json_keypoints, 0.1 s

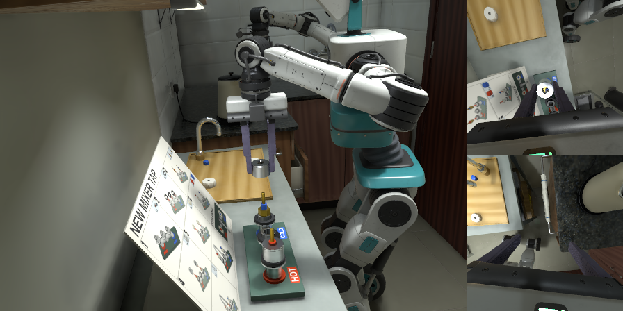R 400 -240 1070, 0 0 -100, 0 -100 0, 128. L 313 498 1018, 0 0 -100, -99 -16 0, 41. Base. Camera 188 1274 1367, 22 -90 -37, -98 -20 -9
{"right": {"points": [399.9, -240.6, 1190.0, 400.0, -166.5, 1070.0, 399.8, -314.5, 1069.9]}, "left": {"points": [313.6, 498.1, 1138.0, 283.5, 492.9, 1018.1, 343.3, 502.5, 1018.0]}, "base": [0.0, 0.0, 0.000]}

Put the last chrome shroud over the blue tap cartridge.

{"right": {"points": [400.1, -240.5, 1190.2, 400.1, -166.5, 1070.2, 400.0, -314.5, 1070.2]}, "left": {"points": [309.9, 515.2, 1137.0, 282.1, 511.3, 1017.1, 337.1, 520.1, 1017.0]}, "base": [-0.2, 0.0, 0.000]}
